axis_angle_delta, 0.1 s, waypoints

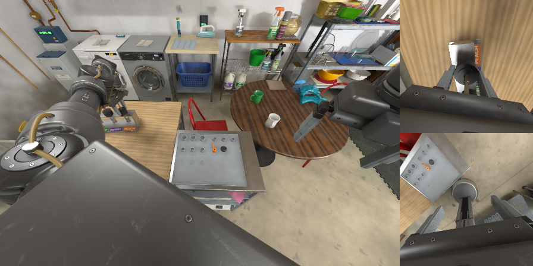R 367 -124 1358, 0 0 -100, 0 -100 0, 110. L 409 778 1003, 0 0 -100, -96 -27 0, 51. Base. Head 30 53. Camera 114 37 1590, 52 30 -80, 50 -87 0

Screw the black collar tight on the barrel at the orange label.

right position: 0.0 0.1 0.0
left position: 0.0 -0.1 0.0; rotation: 0.00 0.00 -1.00 23.5; gripper: 4.5
base: 0.1 0.0 0.0
head: 0.3 0.0
